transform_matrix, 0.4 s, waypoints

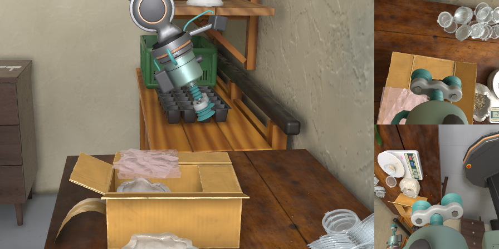R 527 6 999, -11 44 -89, -55 -77 -32, 40. L 462 537 939, 39 27 -88, 58 -82 0, 40. Camera 916 -122 1172, -57 76 -30, 80 60 2
right matrix: 0.830 -0.548 -0.106 0.527 -0.456 -0.775 0.438 0.006 -0.322 -0.315 -0.893 0.999; gripper: 0.040
left matrix: 0.717 0.577 0.391 0.462 0.509 -0.817 0.272 0.537 0.477 0.004 -0.879 0.939; gripper: 0.040

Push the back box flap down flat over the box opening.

done
